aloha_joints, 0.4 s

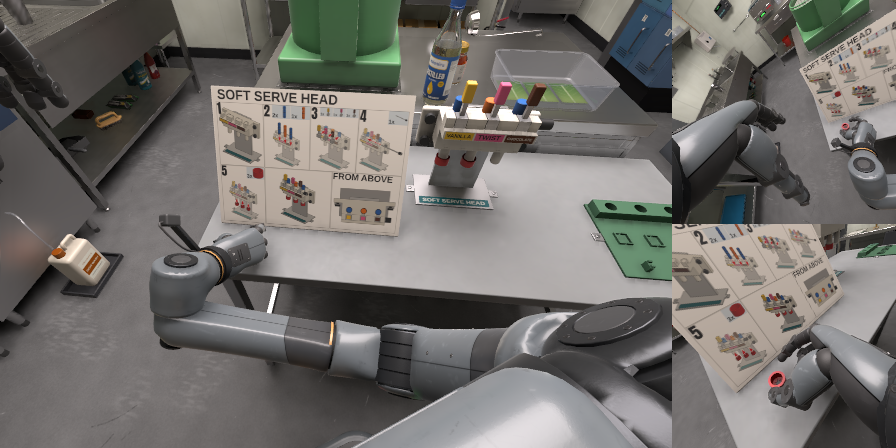R joints 25 -1 -51 84 -37 -105 156, 571 -15 37, 75 6 -66, -1 -100 -9, 26, tips 16 17 123, 26 75 125, 6 44 74, -13 40 66. L joints 92 78 -50 107 -89 92 -140, 483 135 392, -4 6 -100, -98 19 5, 96, tips 17 13 122, 29 -106 123, 6 -107 125, -18 -107 121. Torso joints 602. Base. Head -24 50. Camera 121 -31 553, 59 -26 -76, -41 -91 0
[1.606, 1.369, -0.880, 1.865, -1.545, 1.598, -2.450, 1.00, 0.017, 0.013, 0.122, 0.029, -0.106, 0.123, 0.006, -0.107, 0.125, -0.018, -0.107, 0.121, 0.432, -0.020, -0.892, 1.470, -0.639, -1.833, 2.731, 0.27, 0.016, 0.017, 0.123, 0.026, 0.075, 0.125, 0.006, 0.044, 0.074, -0.013, 0.040, 0.066, 0.602, 0.000, 0.000, 0.000, -0.420, 0.864]

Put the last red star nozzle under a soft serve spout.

[1.606, 1.369, -0.880, 1.865, -1.545, 1.597, -2.450, 1.00, 0.017, 0.013, 0.122, 0.029, -0.106, 0.123, 0.006, -0.107, 0.125, -0.018, -0.107, 0.121, 0.434, -0.022, -0.889, 1.453, -0.636, -1.820, 2.737, 0.27, 0.017, 0.017, 0.123, 0.026, 0.075, 0.125, 0.006, 0.044, 0.074, -0.013, 0.040, 0.066, 0.602, 0.000, 0.000, 0.000, -0.420, 0.864]
